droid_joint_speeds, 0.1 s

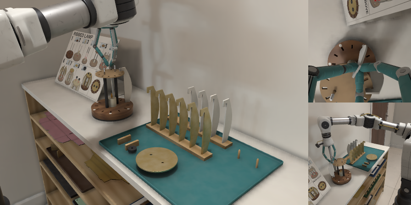R joints 103 -7 -89 54 -81 96 -87, 545 206 194, 0 0 -100, 85 -53 0, 1, tips 0 -9 199, 5 3 198, -5 3 199. Torso joints 341. Base. Camera 59 -779 478, 54 75 -39, 81 -58 -1

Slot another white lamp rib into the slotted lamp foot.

[0.00, 0.01, 0.00, -0.03, -0.01, 0.01, -0.04, 0.99, 0.000, 0.000, 0.000, 0.000, 0.000, 0.000, 0.000, 0.000, 0.000, -0.002, 0.000, 0.000, 0.00]
